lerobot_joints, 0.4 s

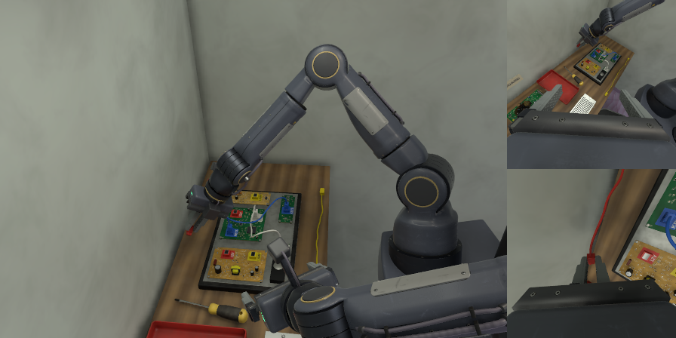R joints 33 40 22 96 102 -20 126, 601 -346 932, 56 -3 -82, -82 -12 -56, 14. L joints -10 10 -5 107 38 57 93, 429 62 1166, 14 -78 -61, -96 -27 13, 110. Torso joints 564. Base. Camera 496 543 1778, -6 -79 -61, -99 12 -5
{"right_j1.pos": 33.1, "right_j2.pos": 40.0, "right_j3.pos": 22.4, "right_j4.pos": 96.1, "right_j5.pos": 102.1, "right_j6.pos": -19.7, "right_j7.pos": 126.1, "right_grip.pos": 13, "left_j1.pos": -9.5, "left_j2.pos": 10.4, "left_j3.pos": -4.6, "left_j4.pos": 107.1, "left_j5.pos": 38.3, "left_j6.pos": 56.9, "left_j7.pos": 92.7, "left_grip.pos": 100, "t1.pos": 564.3, "forward.pos": 0.0, "left.pos": 0.0, "turn_left.pos": 0.0}

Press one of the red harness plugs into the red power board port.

{"right_j1.pos": 29.4, "right_j2.pos": 31.9, "right_j3.pos": 17.4, "right_j4.pos": 105.9, "right_j5.pos": 85.0, "right_j6.pos": -18.3, "right_j7.pos": 130.2, "right_grip.pos": 0, "left_j1.pos": -9.5, "left_j2.pos": 10.4, "left_j3.pos": -4.6, "left_j4.pos": 107.1, "left_j5.pos": 38.3, "left_j6.pos": 56.9, "left_j7.pos": 92.7, "left_grip.pos": 100, "t1.pos": 564.3, "forward.pos": -0.1, "left.pos": -0.2, "turn_left.pos": 0.0}
